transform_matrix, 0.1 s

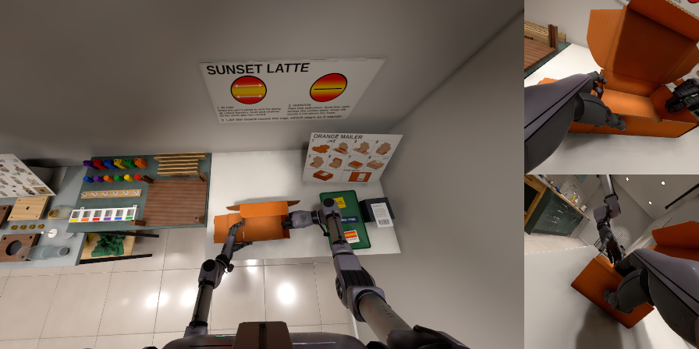R 304 -131 43, 0 50 -87, -14 86 49, 11, tips 16 39 121, 22 66 125, 5 65 125, -12 46 60, -28 41 51. L 240 67 53, 19 -78 -59, -96 -26 4, 83, tips 21 -28 128, 29 -131 106, 5 -121 112, -19 -133 102, -45 -125 81. Base. Camera 216 -1 974, 36 -1 -93, -2 -100 0
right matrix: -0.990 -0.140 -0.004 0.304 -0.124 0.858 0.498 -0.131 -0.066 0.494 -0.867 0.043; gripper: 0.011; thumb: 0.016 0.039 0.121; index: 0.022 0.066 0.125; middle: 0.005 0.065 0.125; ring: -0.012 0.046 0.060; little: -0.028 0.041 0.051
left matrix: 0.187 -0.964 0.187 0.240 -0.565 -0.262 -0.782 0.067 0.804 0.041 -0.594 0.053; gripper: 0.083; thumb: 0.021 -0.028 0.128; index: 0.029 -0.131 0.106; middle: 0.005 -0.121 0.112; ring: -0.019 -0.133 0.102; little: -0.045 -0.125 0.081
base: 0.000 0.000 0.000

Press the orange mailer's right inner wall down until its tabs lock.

right matrix: -0.991 -0.134 -0.020 0.303 -0.126 0.855 0.503 -0.129 -0.051 0.501 -0.864 0.042; gripper: 0.001; thumb: 0.019 0.066 0.107; index: 0.021 0.046 0.118; middle: 0.005 0.049 0.117
left matrix: 0.201 -0.964 0.175 0.240 -0.557 -0.260 -0.789 0.067 0.806 0.061 -0.589 0.051; gripper: 0.070; thumb: 0.024 -0.046 0.125; index: 0.028 -0.131 0.105; middle: 0.007 -0.127 0.110
